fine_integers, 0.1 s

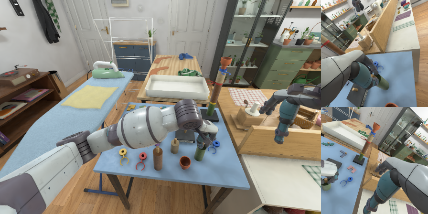R 647 -248 1071, 0 0 -100, 100 0 0, 119, tips 21 -14 152, 30 130 154, 6 130 155. L 635 -52 881, -1 0 -100, -76 65 1, 7, tips 22 -46 153, 33 -75 154, 9 -72 155. Head 18 38. Camera 223 26 1389, 75 24 -61, 31 -95 0
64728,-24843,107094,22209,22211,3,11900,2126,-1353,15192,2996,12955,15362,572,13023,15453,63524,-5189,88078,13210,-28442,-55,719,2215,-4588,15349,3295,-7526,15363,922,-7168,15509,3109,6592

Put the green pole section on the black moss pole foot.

64742,-24837,107107,22208,22212,4,11900,2125,-1353,15192,2996,12954,15362,572,13023,15453,63974,-4945,89878,13219,-28437,-23,0,2220,-5532,15038,3267,-7358,15359,889,-6439,15223,3109,6596
